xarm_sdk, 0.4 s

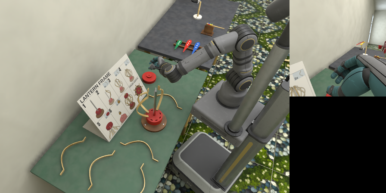R 432 251 300, 69 20 -70, 45 -87 19, 14, tips 13 26 104, 20 53 106, 5 53 105. Base. Camera -162 863 1066, 46 -44 -77, -69 -72 0
arm.set_servo_cartesian([431.5, 251.3, 300.1, 164.6, -43.7, 38.4])
arm.set_gripper_position(152)
arm.move_thumb(12.9, 26.0, 104.4)
arm.move_index(19.9, 53.3, 105.5)
arm.move_middle(5.0, 52.6, 105.3)
base.move(0.0, 0.0, 0.0)

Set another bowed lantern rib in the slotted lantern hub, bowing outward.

arm.set_servo_cartesian([432.4, 249.4, 300.1, 164.5, -43.8, 38.4])
arm.set_gripper_position(153)
arm.move_thumb(12.9, 25.9, 104.4)
arm.move_index(19.2, 53.3, 105.5)
arm.move_middle(5.0, 52.2, 105.2)
base.move(-4.6, 8.3, 0.0)
